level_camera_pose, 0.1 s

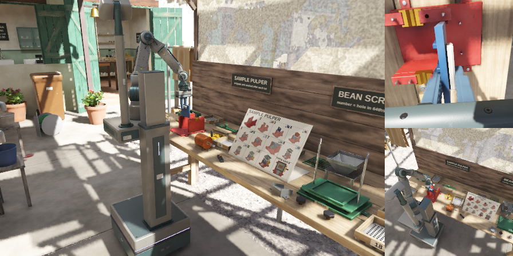R -62 462 1927, 0 100 0, -82 0 -58, 17. Base. Camera 652, 0 31 95, 100 0 0
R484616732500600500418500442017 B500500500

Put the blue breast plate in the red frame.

R484616732500600500418500442000
